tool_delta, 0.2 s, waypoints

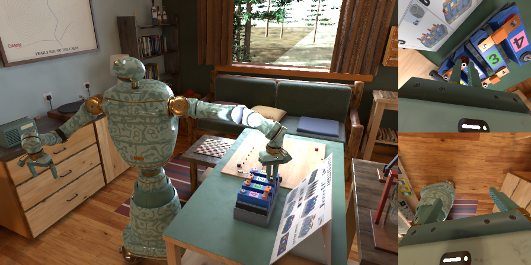R -814 754 1164, 1 100 9, -98 0 17, 110. L 299 656 969, 0 100 -1, -99 0 -17, 15. Base. Camera 802, -1 41 91, 100 2 0

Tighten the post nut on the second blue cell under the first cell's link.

R500500500500500500500 L499500500500500500509 B500500500
